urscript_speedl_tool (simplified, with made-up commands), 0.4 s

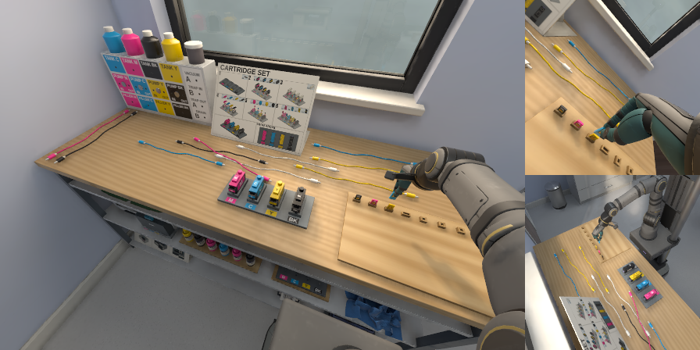R 370 437 363, 0 100 1, 44 -1 90, 0, tips 13 31 105, 14 42 105, 5 37 53. Base. Camera 553, 0 72 70, 100 0 0

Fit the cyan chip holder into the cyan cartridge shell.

speedl(in_tool([0.243, -0.090, -0.007, -0.04, -0.01, -0.03]), a=5)
rq_move(255)
set_thumb([0.000, 0.000, 0.000])
set_index([0.000, 0.000, 0.000])
set_middle([0.000, 0.003, -0.001])
set_base([0.000, 0.000, 0.000])
